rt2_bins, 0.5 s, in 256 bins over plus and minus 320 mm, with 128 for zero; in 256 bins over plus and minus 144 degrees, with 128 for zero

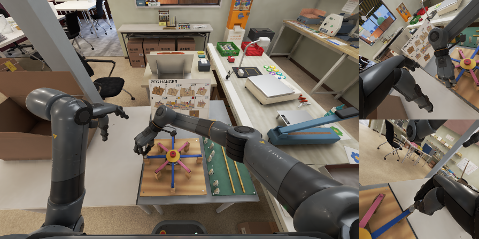R 448 171 149, -16 16 -97, -54 81 22, 2, tips 17 37 123, 24 51 123, 6 61 126, -14 43 57. L 459 253 342, -1 1 -100, -94 34 1, 96, tips 17 13 122, 29 -106 123, 6 -107 125, -18 -107 121. Base. Head 0 49. Camera 128 0 756, 66 0 -75, 0 -100 0

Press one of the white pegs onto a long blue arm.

0 130 120 141 128 128 127 198 128 124 128 128 133 128 128 130 128 128 127 131 128 128 128 128 128 128 0 128 128 128 128 128 128 128 128 128 128 128 128 128 128 128 128 128
